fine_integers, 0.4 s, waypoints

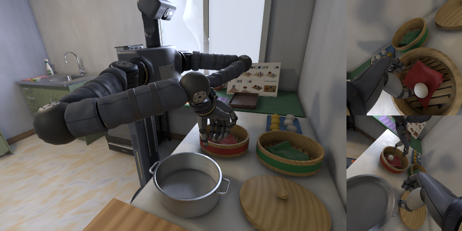R 416 -220 222, 0 0 -100, 8 100 0, 35, tips 15 22 124, 21 72 125, 4 72 125, -12 73 122, -28 74 109. L 351 111 106, 0 0 -100, -95 -30 0, 66, tips 15 -6 124, 21 -87 125, 4 -87 125, -13 -88 122, -28 -89 109. Base. Camera 609 -677 521, -54 75 -39, 83 55 -8
41588,-21986,22167,-1267,-31386,7,3481,1469,2200,12424,2120,7172,12503,409,7189,12496,-1246,7252,12165,-2803,7421,10931,35114,11142,10634,25333,-18548,-18,6627,1526,-608,12402,2112,-8729,12542,370,-8741,12520,-1261,-8750,12182,-2767,-8939,10917,0,0,0

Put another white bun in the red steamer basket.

41591,-22005,22144,-1266,-31384,8,3486,1480,2176,12426,2122,7156,12501,408,7172,12490,-1242,7190,12159,-2796,7367,10931,46297,20717,11782,22196,-22272,49,6638,1534,-567,12403,2108,-8750,12541,373,-8762,12522,-1253,-8698,12156,-2764,-8940,10934,0,0,1
